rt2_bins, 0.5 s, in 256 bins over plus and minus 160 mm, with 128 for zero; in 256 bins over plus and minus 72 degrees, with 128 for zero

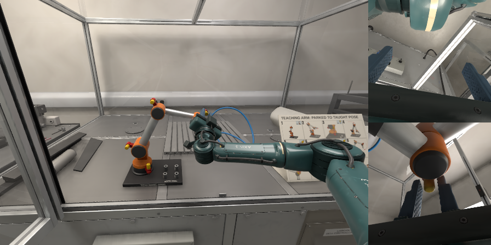R 624 -371 296, 80 -52 30, 31 78 54, 25. L 152 209 419, 1 11 -99, 11 99 11, 110. Base. Head -24 19. Camera 114 -39 463, 86 -39 -32, -41 -91 0

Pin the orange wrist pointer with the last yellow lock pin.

0 100 137 129 128 128 131 198 128 128 128 128 128 128 0 128 128 128 128 128
